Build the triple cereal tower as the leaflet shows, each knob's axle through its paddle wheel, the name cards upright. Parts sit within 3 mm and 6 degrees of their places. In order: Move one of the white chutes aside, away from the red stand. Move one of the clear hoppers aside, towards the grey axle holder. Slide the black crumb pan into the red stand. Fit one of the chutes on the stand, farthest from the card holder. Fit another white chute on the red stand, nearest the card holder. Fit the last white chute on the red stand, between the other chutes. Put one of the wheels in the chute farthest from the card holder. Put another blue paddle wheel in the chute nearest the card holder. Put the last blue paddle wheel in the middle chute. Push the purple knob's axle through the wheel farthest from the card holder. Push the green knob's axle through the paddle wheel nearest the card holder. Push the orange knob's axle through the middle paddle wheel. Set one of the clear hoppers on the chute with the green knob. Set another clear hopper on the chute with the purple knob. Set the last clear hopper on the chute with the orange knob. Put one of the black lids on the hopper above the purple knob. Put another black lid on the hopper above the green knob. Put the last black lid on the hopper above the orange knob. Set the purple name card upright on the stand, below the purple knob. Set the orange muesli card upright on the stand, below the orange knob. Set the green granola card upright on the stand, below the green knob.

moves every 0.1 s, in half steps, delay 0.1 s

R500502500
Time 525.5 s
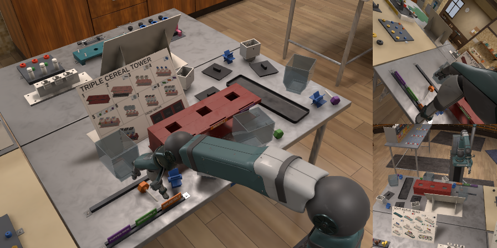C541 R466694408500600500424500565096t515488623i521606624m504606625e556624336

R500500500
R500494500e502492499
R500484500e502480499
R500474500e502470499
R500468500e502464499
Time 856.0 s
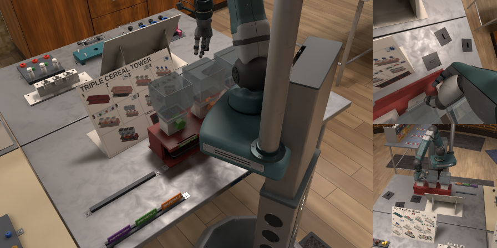C541 R505677555472573438546567558013t515527624i516566625m506544574e533563498

R518548525483562483500m500500501
R518548525484560480500
R520548525484558478500
R520550527483558476500
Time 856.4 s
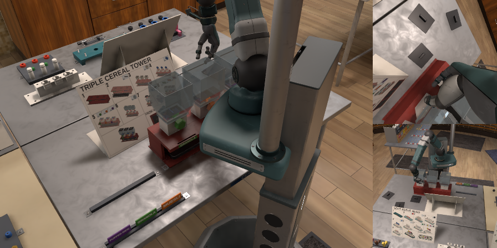C541 R509687561455570445573564523017t515524625i516569625m506544574e532571510

R520550527484558474500
R519550527483556472500
R520550527485554469500
R520552527484554468500
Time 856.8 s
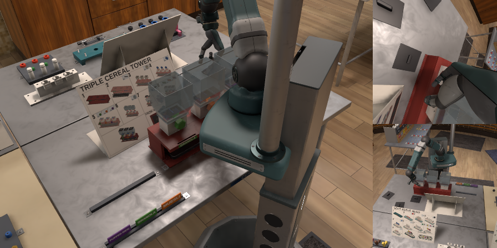C541 R512697568448573456585550483017t515524625i516569625m506544574e532582522

R521554528485554465500
R521554528484552461500
R522552530484550461500
R523552528484544463500
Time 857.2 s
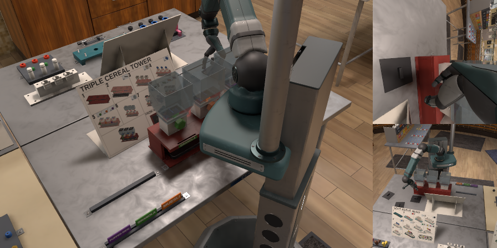C541 R516708574453582466581523446017t515524625i516569625m506544574e531597533

R522552524488536466500
R516558515490526474500
R512566508496516484500
R510556503499508492500
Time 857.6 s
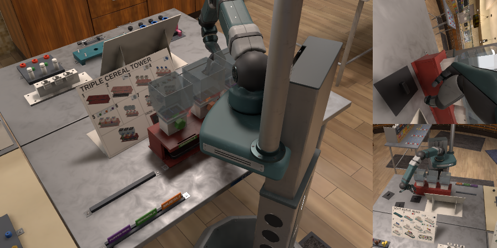C541 R519719579464588468569501427017t515524625i516569625m506544574e531615541

R511530500
R510508498500500500500
hold
hold
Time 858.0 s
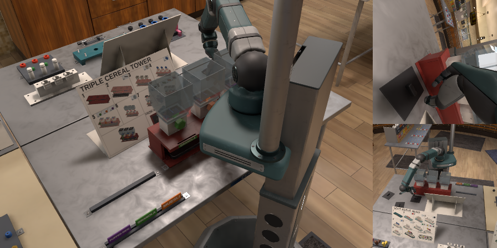C541 R519725579465588468567500426017t515524625i516569625m506544574e530623543

R506524498
R506548498
R508562497
R508558499
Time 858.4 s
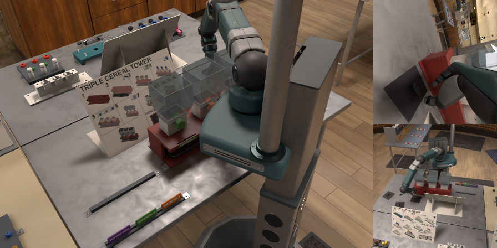C541 R519731579465588468567500426017t515524625i516569625m506544574e530627543

R508546497
R508534497
R508526497
R508524497
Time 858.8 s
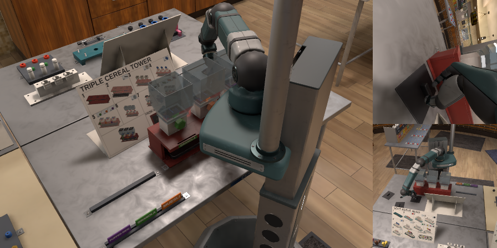C541 R519740579465588468567500426017t515524625i516569625m506544574e530635544

R507516495
hold
hold
hold
hold
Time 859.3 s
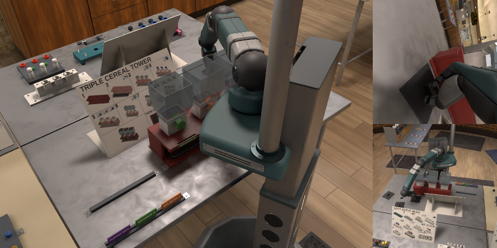C541 R519742579465588468567500426017t515524625i516569625m506544574e530638544

Rt500506500i500495500
hold
Rt500506500i500495500
Rt500505500i500495500
Rt500505500i500495500
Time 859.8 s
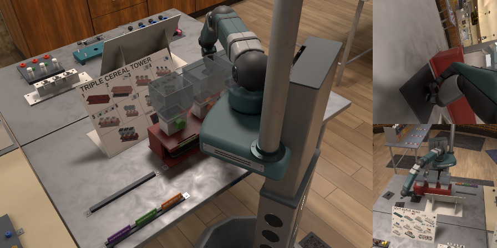C541 R519742579465588468567500426008t515531625i516564626m506544574e530638544

Rt500505500i500494500
Rt500501500i500498500
Rt501505498i501495498m500500499
Rt501510496i502490496m500500497
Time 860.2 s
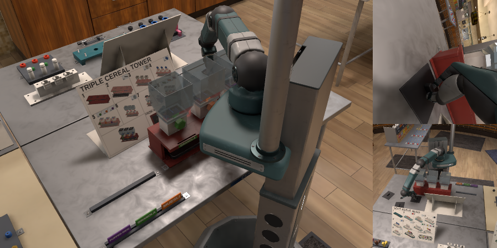C541 R519742579465588468567500426004t515533625i515560626m506544574e530638544

Rt501513495i502488495
R508496497m500500497
R508482497i502488496m500500497
R508466497m500500497
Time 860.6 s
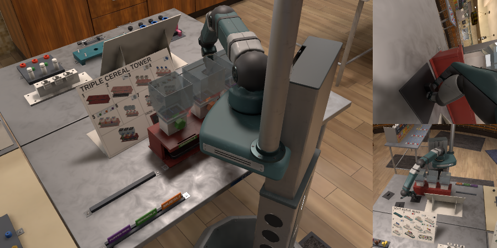C541 R519742579465588468567500426002t515535624i516558625m506544571e530638544

R506458498m500500497
R508460497
R508474497m500500497
hold
